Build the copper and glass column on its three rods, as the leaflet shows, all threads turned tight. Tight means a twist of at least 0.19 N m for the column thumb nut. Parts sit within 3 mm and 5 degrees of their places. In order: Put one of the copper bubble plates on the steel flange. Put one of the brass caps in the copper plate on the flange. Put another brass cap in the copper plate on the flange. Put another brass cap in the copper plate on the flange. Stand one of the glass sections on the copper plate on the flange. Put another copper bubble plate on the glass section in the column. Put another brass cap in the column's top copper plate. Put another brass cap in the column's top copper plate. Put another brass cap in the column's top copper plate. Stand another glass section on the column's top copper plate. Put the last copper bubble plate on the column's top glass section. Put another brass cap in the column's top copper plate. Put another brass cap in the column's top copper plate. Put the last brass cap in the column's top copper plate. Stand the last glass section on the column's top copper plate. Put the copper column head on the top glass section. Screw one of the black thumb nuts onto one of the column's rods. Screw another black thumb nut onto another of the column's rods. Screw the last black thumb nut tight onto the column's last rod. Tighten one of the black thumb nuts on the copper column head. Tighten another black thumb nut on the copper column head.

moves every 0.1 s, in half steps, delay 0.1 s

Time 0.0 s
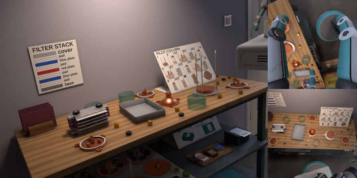C516 R667532576500600500435500424158t500410647i585472647m553573647r447573647l415472647e635418494

hold
R495512511t500504500i496501500m498497500r502497500l504501500
R491530528t500507500i493502500m496494500r504494500l507502500
R485554550t500510500i491503500m494492500r506492500l509503500
R479574570t500510500i491503500m494492500r506492500l509503500
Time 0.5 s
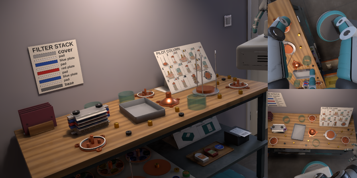C516 R666536580500600500435500424152t500416647i580474647m549568647r451568647l420474647e636419498

R474588584t500508500i490503500m494492500r506492500l510503500
R474594588t500506500i490503500m494492500r506492500l510503500
R472594587t500505500i490504500m494491500r506491500l510504500
R472594587t500506500i490504500m494491500r506491500l510504500
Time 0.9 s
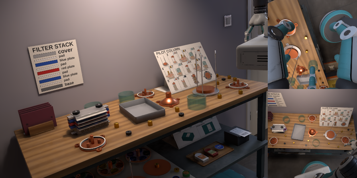C516 R660556598500600499435499424128t500427647i567478647m542558647r458558647l433478647e641426519

R472594587t500507500i490504500m494491500r506491500l510504500
R472594587503498499500t500508500i489503500m493491500r507491500l510503500
R472594587t500508500i489503500m493491500r507491500l511503500
R472592587t500508500i489503500m493491500r507491500l511503500
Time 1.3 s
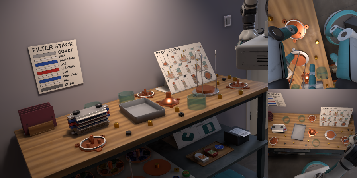C516 R654576617500600499436499423104t500435647i555482647m534547647r466547647l445482647e642441542

R474590584t500508500i489504500m493491500r507491500l511504500
R476586577t500508500i489504500m493491500r507491500l511504500
R481574559t500509500i489504500m493491500r507491500l511504500
R490556534t500510500i489504500m493490500r507490500l511503500
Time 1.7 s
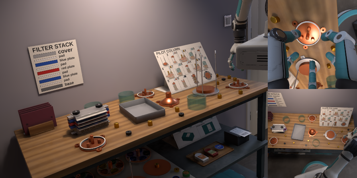C516 R649596634500600499436499423079t500446647i542486647m526536647r474536647l458486647e640462558

R497532512t500511500i489503500m493490500r507490500l511503500
Rt500511499i489503499m493490499r507490499l511504499
R501500498t500511499i489503499m493490499r507490499l512504499
R501498498t500511500i494502500m497495500r503495500l506502500
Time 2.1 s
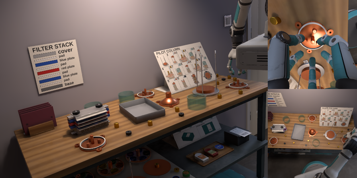C516 R648602637500600500436500423051t500459647i529490647m518524647r482524647l471491647e639471562

Rt500511500i495502500m497496500r503496500l505501500
Rt500511500i496502500m498497500r502497500l504501500
R499496497t500506500i498501500m499499500r501499500l502501500
R500494496t500507497i487504494m492489494r508489494l513505494
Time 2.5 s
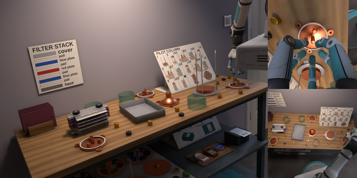C516 R648602637500600500436500423033t500473647i523493647m514519647r486519647l477493647e640471562

R500494496t500501500i499500500m499499500r501499500l501501500
Rt500502500i501500500m500501500r500501500l499500500
Rt500508497i491503496m495493496r505493496l509502496
Rt500500501i502499501m502502501r499502501l498499501
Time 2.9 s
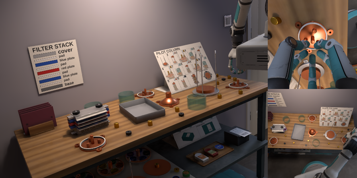C516 R648602637500600500436500423026t500477646i519494645m512516645r488516645l481494645e640470562

R499502497t500499500i500500501m500500501r500500501l500500501
R500518496t500497502i507498503m504505503r496505503l493498503
R500536496500502500500t500500501
R502548497
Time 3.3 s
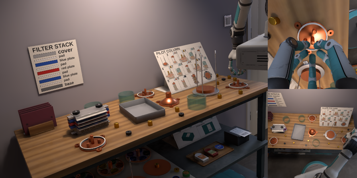C516 R648605637500600500436500424025t500477646i519494646m512516646r488516646l481494646e640471563

R501550498
R501542498
R499530497
R500516496
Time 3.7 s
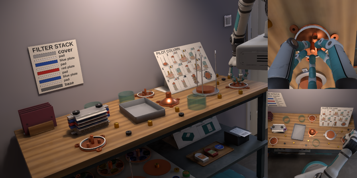C516 R648615637500600500435500424027t500478647i521493646m513517646r487517646l479493646e640479566

hold
hold
hold
Rt500504500i497501500m498498500r502497500l503501500
Rt500505500i496501500m497497500l504501500
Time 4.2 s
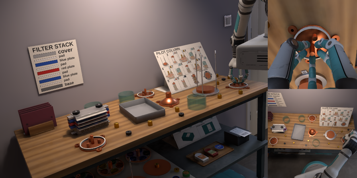C516 R648616637500600500435500424027t500478647i521493646m513517646r487517646l479493646e640481566

Rt500505500i495501500m497496500r503496500l505501500
Rt500505500i495501500m497496500r503496500l505501500
Rt500505500i495502500m497496500r503496500l505502500
Rt500505500i495502500m497496500r503496500l505502500
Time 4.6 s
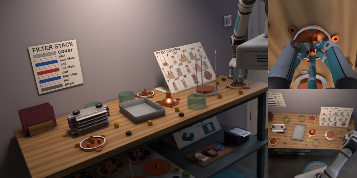C516 R648616637500600500435500424015t500485647i516495647m509513647r491513647l484495647e640481566

Rt500502500i495502500m497496500r503496500l505502500
Rt500500499i495502500m500499500r500499500l506502500
Rt500508496i490503494m494491494r506491494l510503494
Rt500520488i475508481m485479481r515479481l525508481
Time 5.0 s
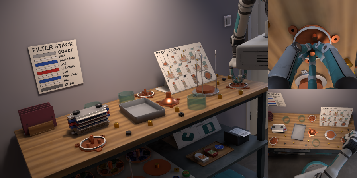C516 R648616637500600500435500424011t500486647i513496648m508511647r492511648l488496648e640481566

Rt500528479i464511466m478470467r522469467l536512466
Rt500528479i463512465m477469466r523469466l537512465
Ri464511466
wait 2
R499472497500502500500
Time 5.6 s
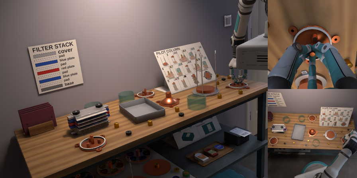C516 R648617637500600500435500424007t500489646i511497646m507510646r493510646l489497646e640481566

R498444499
R494416498502502501500
R491400496500506500500
R484392495500510500500
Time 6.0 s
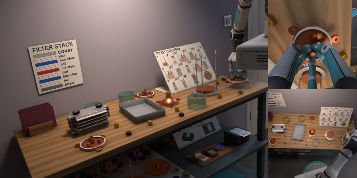C516 R647605637500600500434500425007t500489646i511496646m507510646r493510646l489497646e640474564

R480394494500512500500
R477396492500512500500
R477396492500514500500
R474396493499514502500
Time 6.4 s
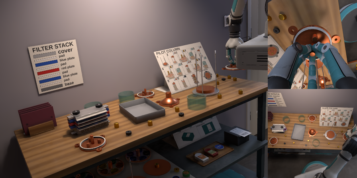C516 R643583636500600500427501431007t500489646i511496646m507510646r493510646l489497646e637459556

R474398493499514502500
R476398494500514500500
R475398491500514500500
R466396490500518500500
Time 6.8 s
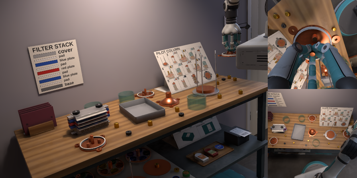C516 R637562635500600501420500440007t500489646i511497646m507510646r493510646l489497646e634447548

R455400488498524499500
R433414483497538501500i465512466l536512465
R409434479499550502500
R390462474500558500500
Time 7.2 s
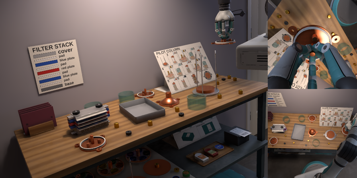C516 R625543632500600500408500460007t500489646i511497646m507510646r493510646l489497646e629439540

R384484473500564500500
R389496473500564500500
R401498476500556500500
R433508483499538502500
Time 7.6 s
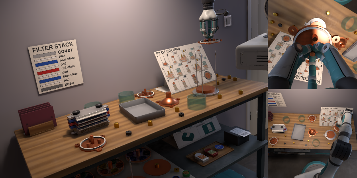C516 R601541627501600500400501504007t500489646i511497646m507510646r493510646l489497646e620436536

R466518490501522503500
R490514493
hold
R501494498500500500500
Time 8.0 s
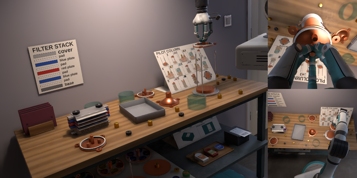C516 R594544625500600500402500518007t500489646i511497646m507510646r493510646l489497646e617437536

R501494498
hold
Rt500526481i465512466m477470467r523469466
hold
R502504497
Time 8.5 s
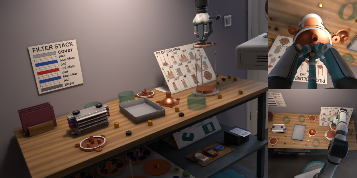C516 R594544625500600500402500518007t500489646i511497646m507510646r493510646l489497646e617437536

R504522498
R503532499
R501528498
R502518497
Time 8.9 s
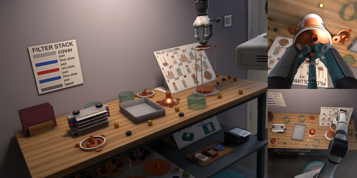C516 R594549626500600500402500518007t500489646i511497646m507510646r493510646l489497646e616439538

R502512497
R501508498
R499508497
R499504497
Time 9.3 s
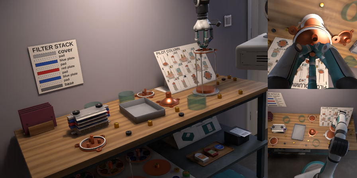C516 R594553626500600500402500518007t500489646i511497646m507510646r493510646l489497646e616440540

R500500496
hold
hold
R501494498l537512464
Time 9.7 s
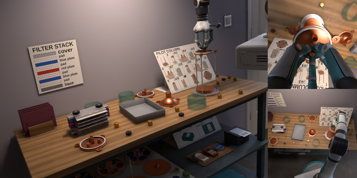C516 R594555625500600500402500518007t500489646i511497646m507510646r493510646l489497646e616441540

R501506498
R501528498
R501550498
R501562498
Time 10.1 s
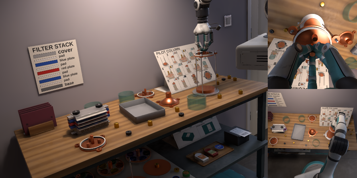C516 R594560626500600500402500518007t500489646i511497646m507510646r493510646l489497646e615442541

R500570496
R500572496
R501572498
R501570498
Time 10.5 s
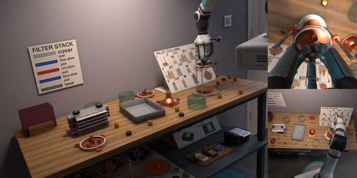C516 R594576626500600500402500518007t500489646i511497646m507510646r493510646l489497646e614449547

R501570498
R500570496
R500572496
R499570497
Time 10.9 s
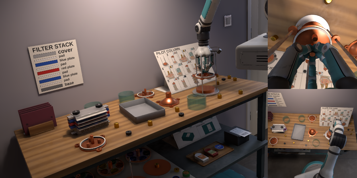C516 R594593626500600499402500518007t500489646i511497646m507510646r493510646l489497646e612458554

R501564498
R502552497
R501536498
R499520497
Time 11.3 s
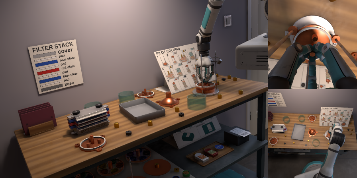C516 R594607626500600499402500518007t500489646i511497646m507510646r493510646l489497646e611467559

R499510497
hold
hold
R500500496t500520487i472510476m481476477r519475476l530510474
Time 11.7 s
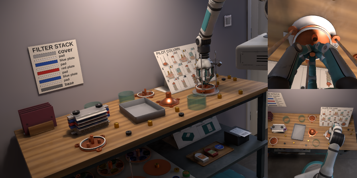C516 R594609626500600500402500518007t500489646i511497646m507510646r493510646l489497646e611470560

R502500497500498500500t500507496i489504493m493491494r507491493l512504493
Rt500499500i500500501m500500501r500500501l500500501
R502500497500500500500i500500499m500500499r499500500l499500500
R500500496t500500499i500500499m500500499r500500499
R499498497t500500499i500500499m500500499r500500499l500500499
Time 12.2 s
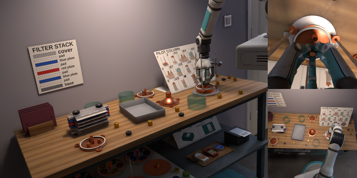C516 R594609626500600500402500518011t500487646i513496647m508512647r492511647l487496648e611470560

R501492498t500498499i502499499m501502499r499502499l498499499
R501484498t500493500i507498500m504505500r496505500l493498499
R501464498t500489500i511496500m507509500r494508500l490497499
R501440498t500491501i509497501m505507501
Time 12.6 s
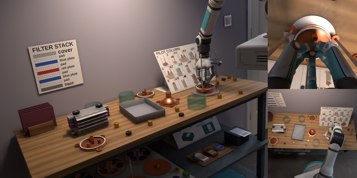C516 R594608626500600500402500518016t500484646i515495646m509514646r490513646l485495646e611469560

R502412497i505498501m503504501l495498501
R499388497
R499374497
R501370498
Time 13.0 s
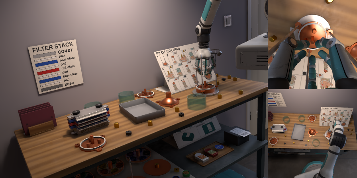C516 R594590626500600500402500518033t500475646i523493647m514520647r485520646l477492647e612457554

R503370499
R505374503
R524396525r501500500
R547428552
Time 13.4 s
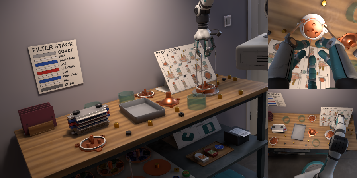C516 R594563626500600501402500518033t500475647i523492647m514520647r485520646l476492647e615444543

R563488572
R569544578
R563582572
R555596562
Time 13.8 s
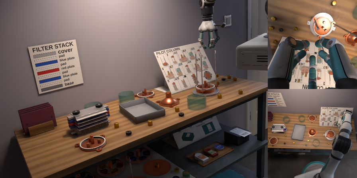C516 R606558640500600500402500518033t500475647i523492647m514520647r486520646l476492647e620450550

R549604553
R547608549
R542604546
R538596541
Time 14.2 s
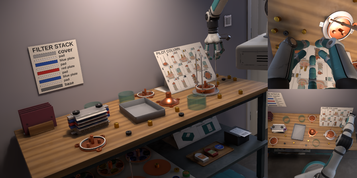C516 R617580653500600499402500518033t500475647i523492647m514520647r486520646l476492647e624471563

R526576526
R512554510
R502526501
hold
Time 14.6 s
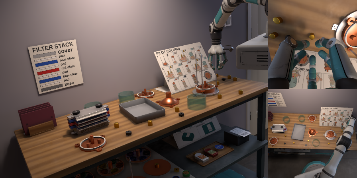C516 R623597659500600499402500518033t500475647i523492647m514520647r486520646l476492647e627488568

hold
hold
hold
R499516497
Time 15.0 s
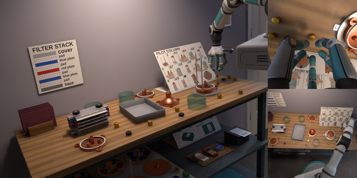C516 R623598659500600500402500518033t500475647i523492647m514520647r486520646l476492647e627489568

R499538497
R499558497
R498564499
R499562497
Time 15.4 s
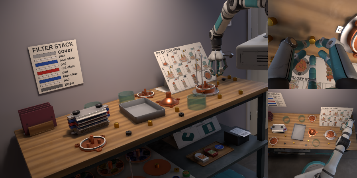C516 R623608659500600500402500518033t500475647i523492647m514520647r486520646l476492647e627495569

R499554497
R501544498
R501532498
R499516497
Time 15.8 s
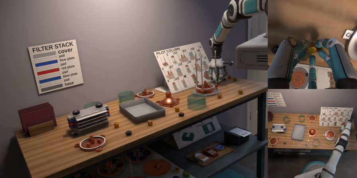C516 R623619660500600500402500518033t500475647i523492647m514520647r486520646l476492647e627507570

hold
R500498496
R502496497500502500500
hold
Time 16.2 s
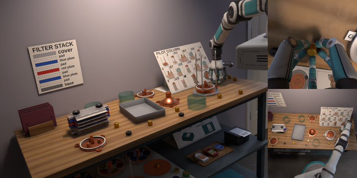C516 R623621659500600500402500518033t500475647i523492647m514520647r486520646l476492647e627509570

hold
R499498497t500502500i498501500m499498500r500499500l502501500
R499498497500498500500t500505500i495502500m497495500r502496500l505502500
Rt500505500i494502500l505502500
Rt500505500i494502500m497495500r503496500l506502500
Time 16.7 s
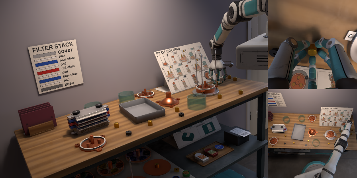C516 R623621659500600500402500518030t500477647i522493647m513518647r486519646l478493647e627509570

Rt500504500m497497500r503496500
Rt500503498i495501497m497496497r503496498l505501497
Rt500508495i487504492m492489492r507490493l513504492
R499492497500498500500t500513493i481506488m488484488r511485489l519506488
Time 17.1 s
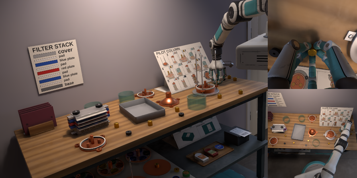C516 R623621659500600500402500518020t500482647i517495647m511514647r489515647l483495647e627509570

R499470497502500501500t500513493i481507488m488484488r511485489l520506488
R498444496t500515491i477508485m486481486r513483487l523507485
R493418488500502500500r512483487
R486402481i478507486m487482487l522507486
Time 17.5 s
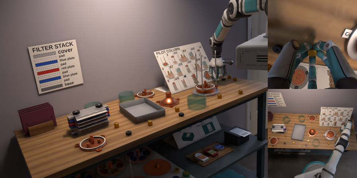C516 R623615659500600500402499518016t500484645i515495646m510513645r491513645l484495645e627503570

R479394474t500514492i479507486m487482486
R471394467
R469394463r511484488l521506486
R467394462
